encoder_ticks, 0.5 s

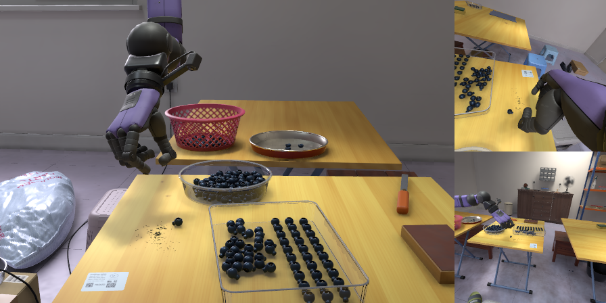R joints -12 16 91 13 -65 26, 590 122 636, 12 33 -94, 94 -35 0, 15, tips 17 24 104, 17 72 106, 6 37 87, -9 31 78, -19 32 70. Torso joints 70. Camera 1341 335 892, -95 -13 -28, -13 99 -1
1906,2229,3080,2195,1309,2345,15,17,24,104,17,72,106,6,37,87,-9,31,78,-19,32,70,70

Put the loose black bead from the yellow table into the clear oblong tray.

1905,2232,3091,2204,1295,2336,15,17,24,104,16,72,105,6,36,87,-9,31,78,-18,32,70,40
